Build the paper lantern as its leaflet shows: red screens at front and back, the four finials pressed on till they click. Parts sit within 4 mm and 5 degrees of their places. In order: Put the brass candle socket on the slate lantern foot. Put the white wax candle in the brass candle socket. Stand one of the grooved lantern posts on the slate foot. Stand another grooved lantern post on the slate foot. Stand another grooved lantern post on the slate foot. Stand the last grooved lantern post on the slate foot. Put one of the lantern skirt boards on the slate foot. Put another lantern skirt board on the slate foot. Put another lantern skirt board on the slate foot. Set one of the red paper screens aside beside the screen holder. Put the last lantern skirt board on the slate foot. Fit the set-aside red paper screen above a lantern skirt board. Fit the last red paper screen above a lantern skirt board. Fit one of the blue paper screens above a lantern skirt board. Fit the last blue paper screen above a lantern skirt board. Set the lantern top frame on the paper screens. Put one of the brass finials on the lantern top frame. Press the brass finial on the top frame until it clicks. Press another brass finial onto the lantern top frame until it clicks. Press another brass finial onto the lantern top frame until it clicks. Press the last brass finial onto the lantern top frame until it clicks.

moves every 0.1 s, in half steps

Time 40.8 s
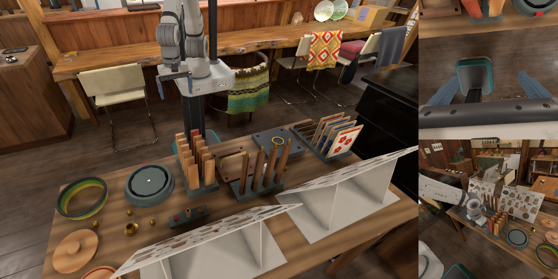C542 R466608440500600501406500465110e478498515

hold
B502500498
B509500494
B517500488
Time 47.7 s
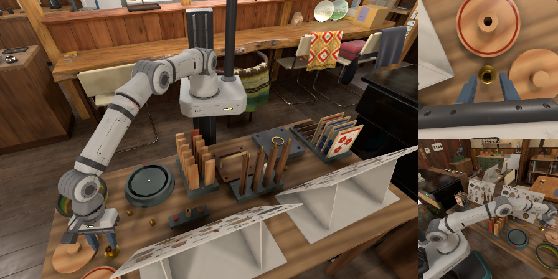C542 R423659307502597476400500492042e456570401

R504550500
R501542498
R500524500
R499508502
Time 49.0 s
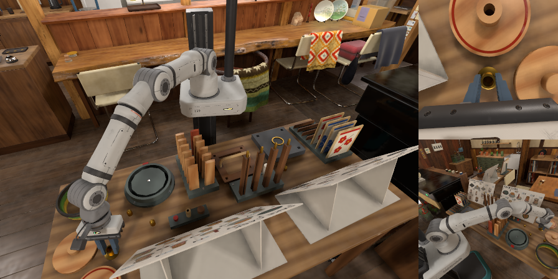C542 R424668307502597476400500492025e456576400

R500472500
R502442501
R508406507500498500500
R515384514500496500500
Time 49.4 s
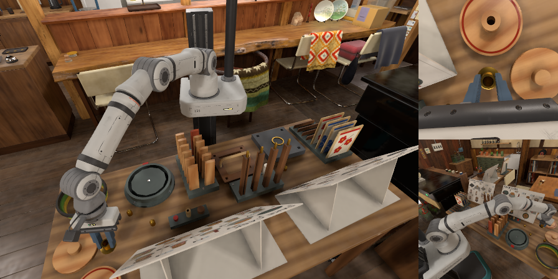C542 R425654308502597476400500491025e457567402

R529376522500494500500
R542380532
R558390544501496498500
R570402554501496498500
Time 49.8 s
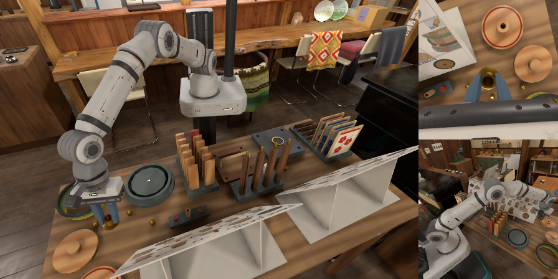C542 R435630316503597476401500488025e462544410

R584420562500496500500
R592434569500496500500
R599450573503494499500
R601462577
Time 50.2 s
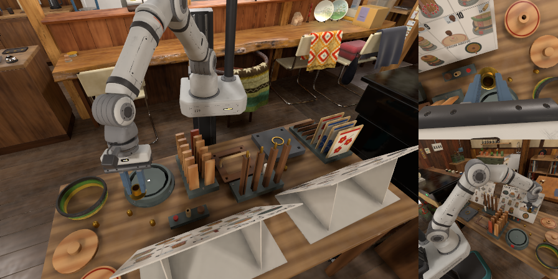C542 R454617330503597476401500484025e473522423

R604476579501496498500
R608484581500496500500
R608490581500496500500
R606496580501494498500
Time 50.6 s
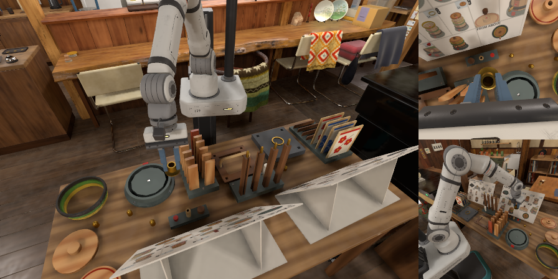C542 R474614345504597475402499482025e485509437

R606498580
R606498580503496499500
R609498579503496499500
R609500579501496498500
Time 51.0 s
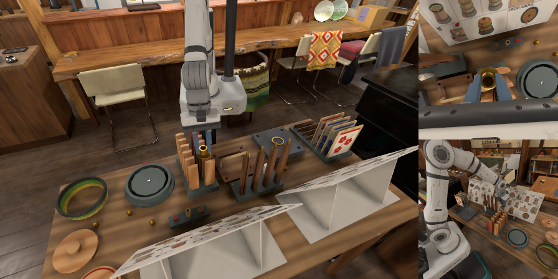C542 R496614362505597476402500479025e494501450

R608500581501496498500
R606498580500494500500
R606498580
R608500581501496498500
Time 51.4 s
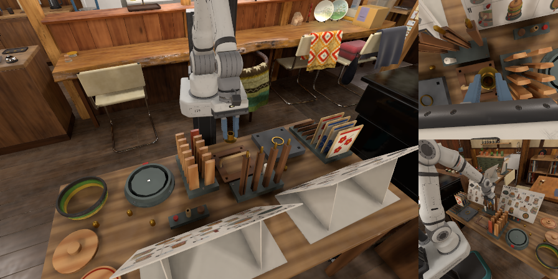C542 R519614379505597476403499476025e500497462

R608502581501494498500
R609504579
R609508579501496498500
R608516581501496498500
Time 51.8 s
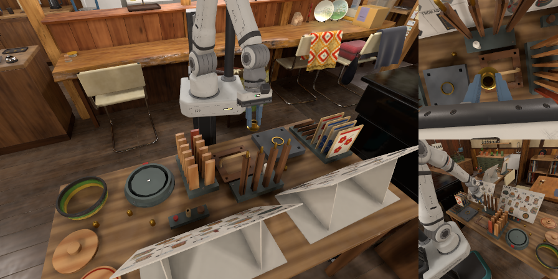C542 R544616398506597476404499473025e506495470

R607524578501494498500
R605534577
R600548574503496499500
R595562571501496498500
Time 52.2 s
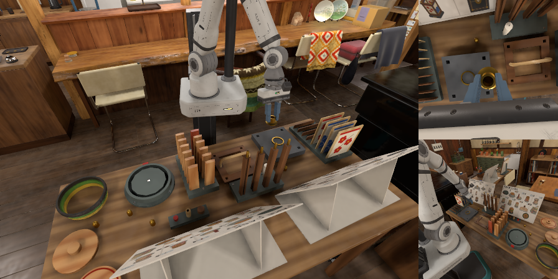C542 R565624414506597477405499470025e515497470

R584582562501494498500
R571596552
R552606538501496498500
R534606525501496498500
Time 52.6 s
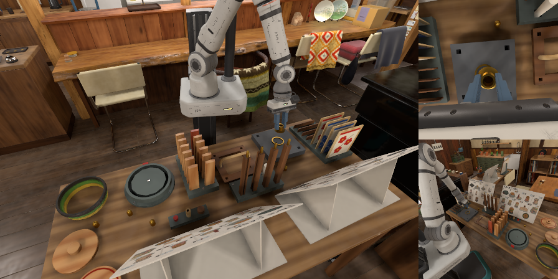C542 R578644424508597477406499466025e534505464

R518588513
R509564505501498498500
R503536502
R500518500
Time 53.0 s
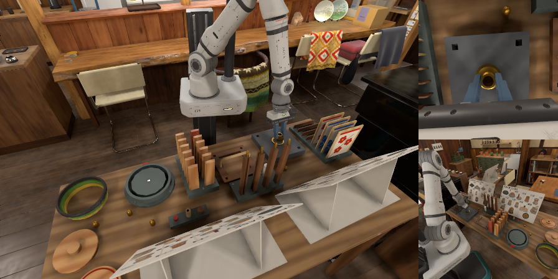C542 R580656425509597477406500465025e545513458

R500506500
hold
hold
R499506502
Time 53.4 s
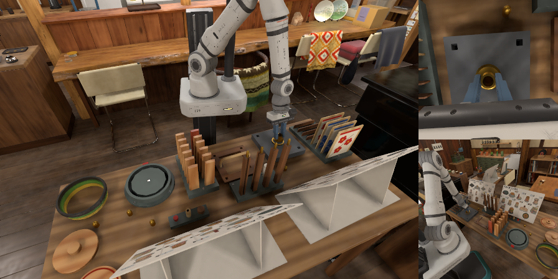C542 R580657425509597477406500465025e546514458

R501514503
R501520503
R499520502
R499512502
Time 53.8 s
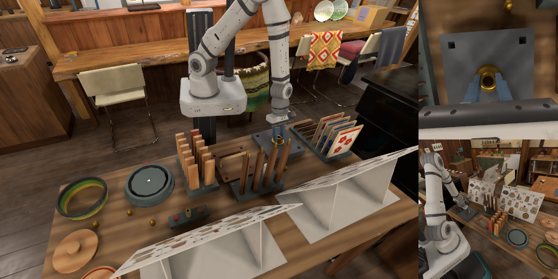C542 R580661425509597477406500465025e548516456

hold
R500502500502500501500
hold
hold
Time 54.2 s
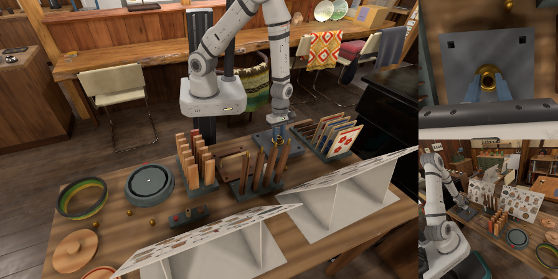C542 R580661426508597478406500465025e549517456

hold
R500502500500500500515
hold
R500500500
hold
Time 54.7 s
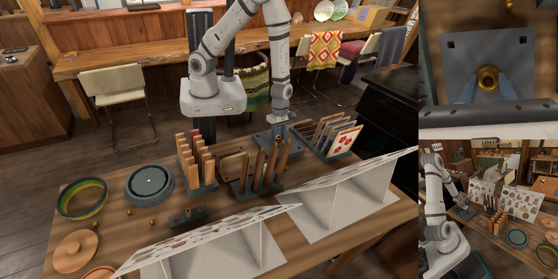C542 R580661426508597477406500465040e549517456

R498498499
hold
hold
hold
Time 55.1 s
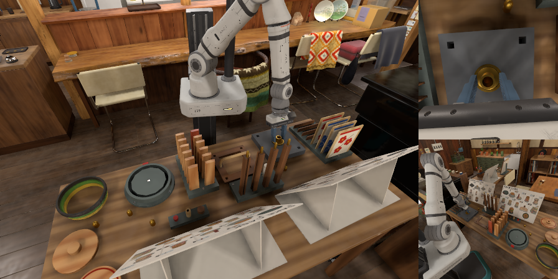C542 R580661425508597478406500465040e549517456

R500474500
R499448495
R490438482
R479444462498500499500
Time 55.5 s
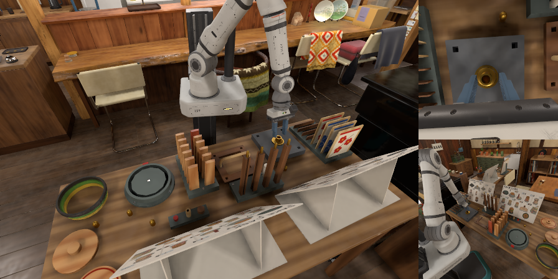C542 R578651423508597477406500465040e542511459

R464454427
R448466399
R439482384
R437492379
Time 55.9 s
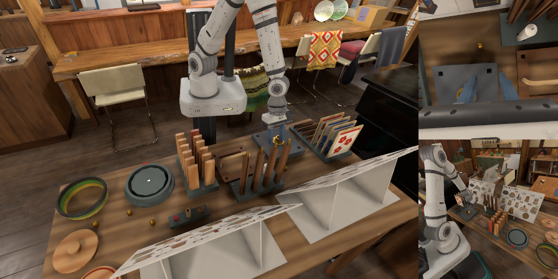C542 R567645402509597477406501466040e531508452

R437498379497500501500
R439500384
R450500407
R466500436497498501500
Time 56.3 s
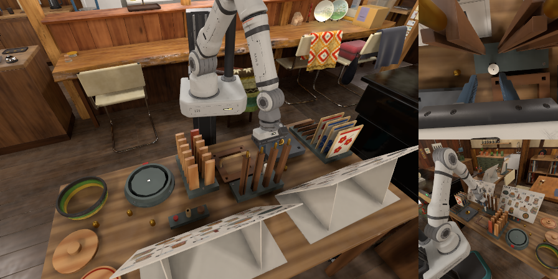C542 R556645380509597477406501466040e525512441

R483498466
hold
hold
hold
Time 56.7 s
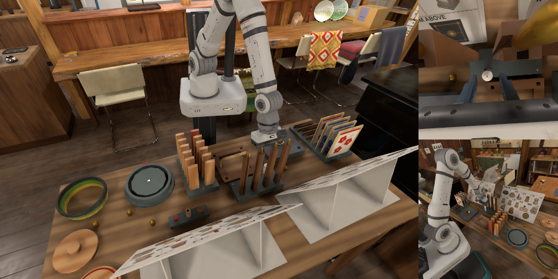C542 R555645378509597476406500465040e523513439

R503518499
R505536499
R505544499
R503540499
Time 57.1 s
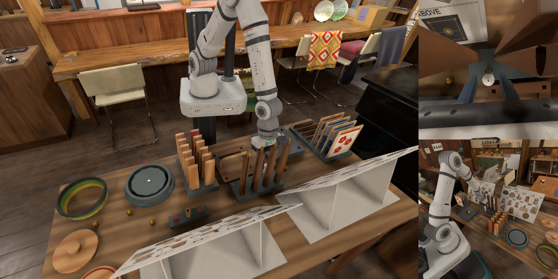C542 R556651377509597476406500465040e526516435

R499524502
hold
hold
hold
R500500500500500500460
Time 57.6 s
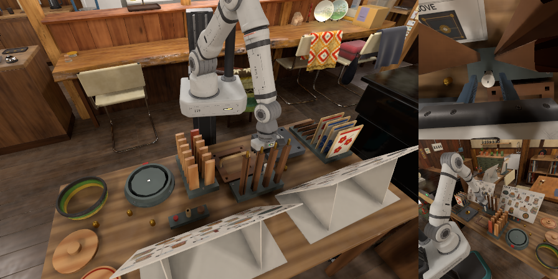C542 R556654378509597476406500465040e527518434

hold
hold
hold
hold
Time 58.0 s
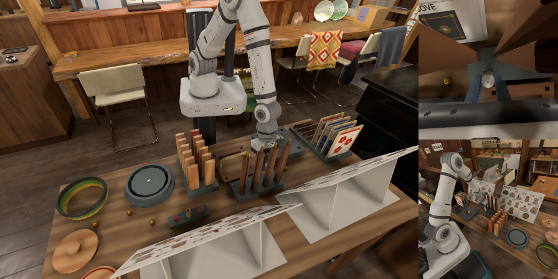C542 R556654378509597476406500465022e527518434

hold
R500494500
R500474500
R502450501
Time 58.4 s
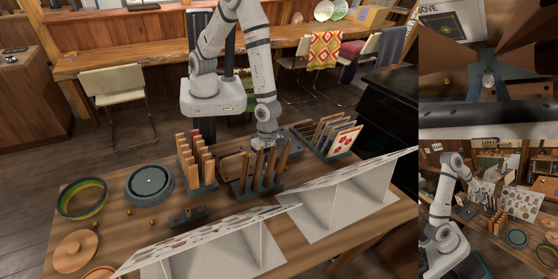C542 R556652377509597476406500465021e526517435

R504434509
R511432521
R521438543
R534450564
